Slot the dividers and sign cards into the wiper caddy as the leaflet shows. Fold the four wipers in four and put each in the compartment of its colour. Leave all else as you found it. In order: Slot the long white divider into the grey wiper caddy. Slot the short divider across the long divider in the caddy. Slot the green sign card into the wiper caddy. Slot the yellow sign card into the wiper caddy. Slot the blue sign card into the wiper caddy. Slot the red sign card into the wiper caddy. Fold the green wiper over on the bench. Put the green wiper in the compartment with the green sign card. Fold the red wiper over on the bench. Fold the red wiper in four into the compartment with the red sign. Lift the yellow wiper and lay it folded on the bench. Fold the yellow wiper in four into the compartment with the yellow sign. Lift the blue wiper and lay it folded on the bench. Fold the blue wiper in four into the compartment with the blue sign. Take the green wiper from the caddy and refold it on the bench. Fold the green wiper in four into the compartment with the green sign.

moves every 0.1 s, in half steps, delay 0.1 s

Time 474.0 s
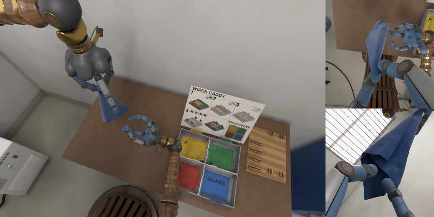C562 R464698332421445527532500595020t500480679i646500657m500519678r354500658e502709214 L450631340500600500587500550000t500509679i615500677m499492678r384500677e349579353

R480488486504498509500 L491480498500528500500e490478494
R485490487504500507500 L494484499500524502500e489460490
R491492490 L498488499500516502500e497476495
R494494491500500502500 L500490498500508500500e498494499
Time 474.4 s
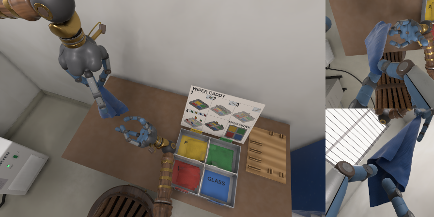C562 R460696331425439525532500595020t500480679i646500657m500519678r354500658e501709213 L448627340500600500595500531000t500508679i615500677m499492679r384500677e347573352

hold
hold
hold
L499500494500500500500
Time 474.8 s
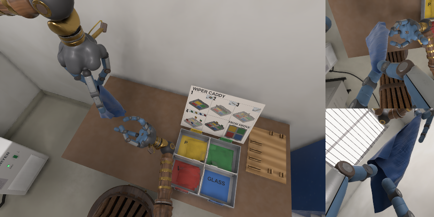C562 R460696330425439525532500595020t500480679i646500657m500519678r354500658e501709213 L449626340500600500596500529000t500507678i615500677m498492679r384500677e346573352

hold
hold
R501498494
R502498491
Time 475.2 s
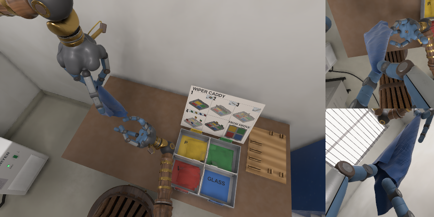C562 R460696330425439525532500595020t500480679i646500657m500519678r354500658e502709213 L448626340501600500596499529000t500507678i615500677m498492679r384500677e346573352

hold
hold
hold
hold
